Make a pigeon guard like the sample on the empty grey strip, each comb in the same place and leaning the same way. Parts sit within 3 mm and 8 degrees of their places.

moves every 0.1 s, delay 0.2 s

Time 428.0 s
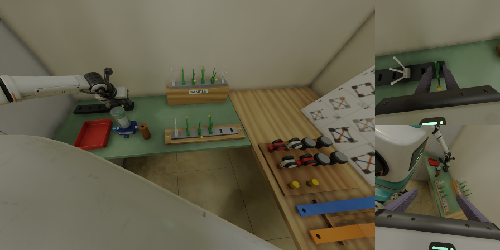C551 R566528259434557548530461587128e631552190 L414622390494584554599500511034e383534295 E524551

hold
L500500500500500501466
hold
L500500500500500500500
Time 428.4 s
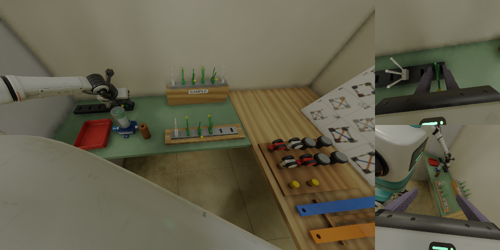C551 R566528259434557548530461587128e631552190 L413623391494584554599500511034e383534296 E524551

hold
hold
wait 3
L500490500
L502480500
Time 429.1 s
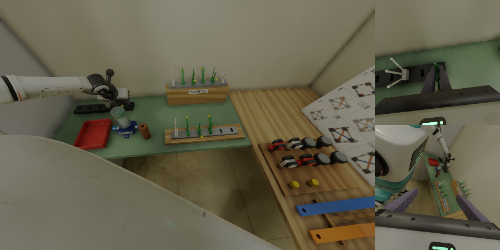C551 R566528259434557548530461587128e631552190 L413623391494584554599500511013e383534296 E524551

L514474497
L527474494
L538477493
L547483491
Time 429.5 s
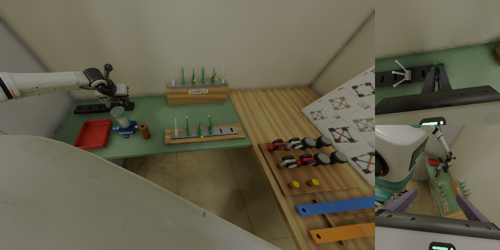C551 R566528259434557548530461587128e631552190 L418614390494584554599500511013e382533294 E524551

L551486490
Re500499500 L552488490e519493523
L551490490e523492525
L551492489e527494526
